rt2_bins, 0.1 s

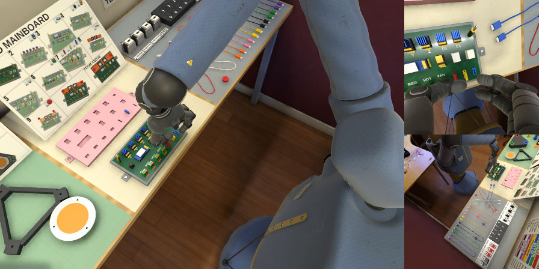R 570 -26 798, -2 -25 -97, -23 -94 25, 17, tips 0 -21 159, 15 19 160, -15 19 160. Base. Camera 235 357 1618, 27 -44 -85, -83 -56 3

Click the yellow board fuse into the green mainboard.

0 128 128 128 135 125 92 226 128 128 128 128 128 128 128 128 128 128 128 128
